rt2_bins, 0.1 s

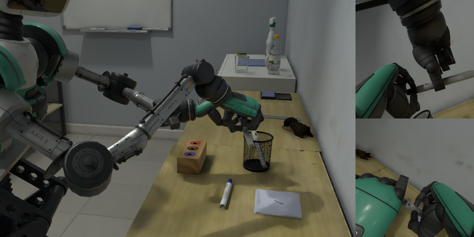R 679 -46 904, 15 25 -96, 99 0 16, 1, tips 17 35 106, 18 57 108, 6 45 62, -10 43 56, -22 41 51. L 685 6 923, 85 -3 -52, -52 1 -85, 0, tips 14 -35 105, 19 -56 107, 6 -45 63, -11 -43 56, -22 -42 51. Base. Camera 473 -1024 1259, 3 95 -31, 100 -3 0

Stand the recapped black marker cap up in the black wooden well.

0 127 128 128 128 128 128 255 128 128 128 128 128 128 128 128 128 128 128 128 128 128 128 128 128 128 128 128 128 255 128 128 129 128 128 128 128 128 128 128 128 128 128 128 128 128 128 128
